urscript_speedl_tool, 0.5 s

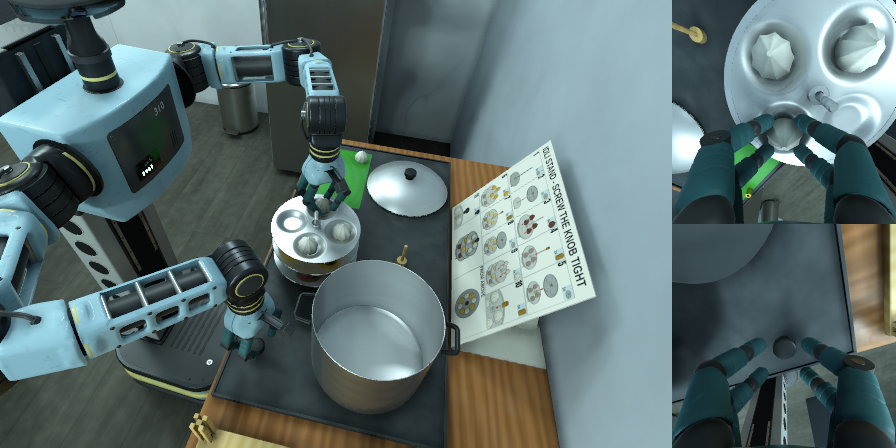R -117 690 330, 0 100 0, -51 0 -86, 35, tips 19 -26 131, 19 26 131, -19 26 131, -19 -26 131. L 2 598 607, 0 100 0, -91 0 -42, 20, tips 19 18 130, 19 -18 130, -19 -18 131, -19 19 130. Base. Camera 1556, 4 74 67, 100 -5 0

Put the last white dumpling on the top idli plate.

speedl(in_tool([0.000, 0.001, 0.000, 0.00, 0.00, 0.00]), a=5) # right
rq_move(174) # right
set_thumb([0.000, 0.000, 0.000]) # right
set_index([0.000, 0.000, 0.000]) # right
set_middle([0.000, 0.000, 0.000]) # right
set_ring([0.000, 0.000, 0.000]) # right
speedl(in_tool([-0.084, -0.080, -0.055, 0.00, 0.00, 0.00]), a=5) # left
rq_move(171) # left
set_thumb([0.000, 0.011, 0.002]) # left
set_index([0.000, -0.011, 0.002]) # left
set_middle([0.000, -0.011, 0.001]) # left
set_ring([0.000, 0.013, 0.002]) # left
set_base([0.000, 0.000, 0.000])
